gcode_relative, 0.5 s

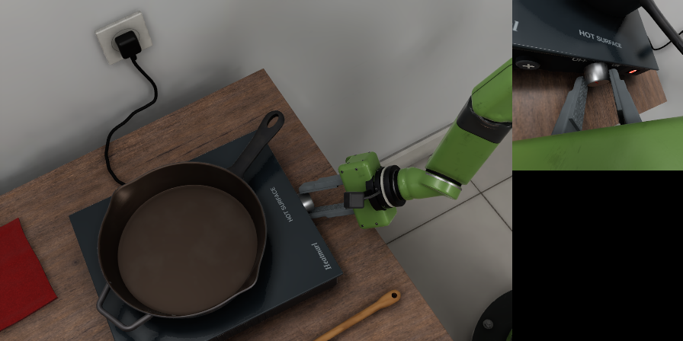R 580 112 33, 87 12 -48, 47 -52 71, 35. Camera 388 618 1057, 24 -45 -86, -95 -30 -11

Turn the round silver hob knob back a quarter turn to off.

G91 G1 X1.5 Y-0.6 Z0.1 A0.2 B0.1 C0.0 S44.6
